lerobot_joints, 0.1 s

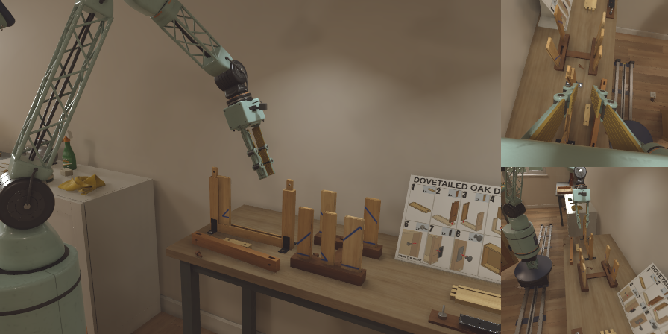R joints 26 21 110 -33 42 88, 624 -428 295, 0 -41 -91, -100 1 0, 36. Torso joints 26. Base. Camera -594 -1089 673, 83 49 -26, 51 -86 0
{"j1.pos": 26.1, "j2.pos": 21.5, "j3.pos": 110.0, "j4.pos": -32.8, "j5.pos": 42.4, "j6.pos": 87.6, "grip.pos": 21, "t1.pos": 25.6, "forward.pos": 0.0, "left.pos": 0.0, "turn_left.pos": 0.0}

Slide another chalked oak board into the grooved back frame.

{"j1.pos": 30.4, "j2.pos": 22.9, "j3.pos": 109.5, "j4.pos": -34.4, "j5.pos": 39.9, "j6.pos": 85.3, "grip.pos": 21, "t1.pos": 25.6, "forward.pos": 0.0, "left.pos": 0.0, "turn_left.pos": 0.0}
